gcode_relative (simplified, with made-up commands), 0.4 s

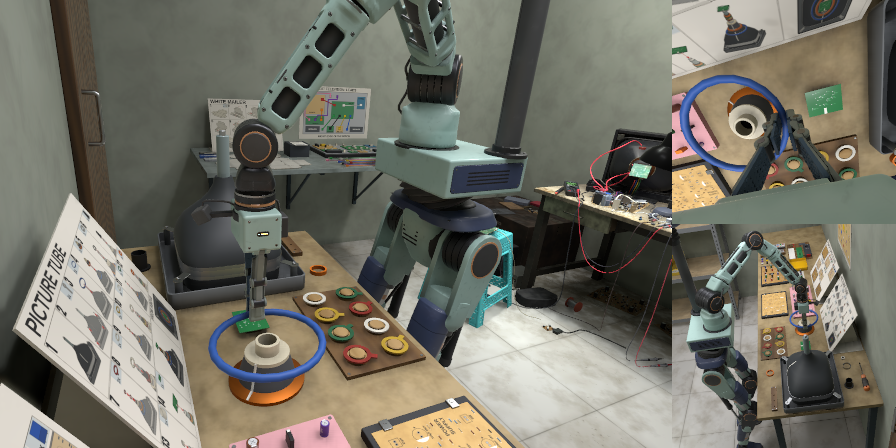R 489 169 89, 0 0 -100, -4 -100 0, 11. Base. Camera 674 794 480, -44 -83 -34, -89 45 6

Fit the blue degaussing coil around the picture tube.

G91 G1 X1.5 Y28.5 Z46.6 A0.0 B0.0 C0.0 S0.0
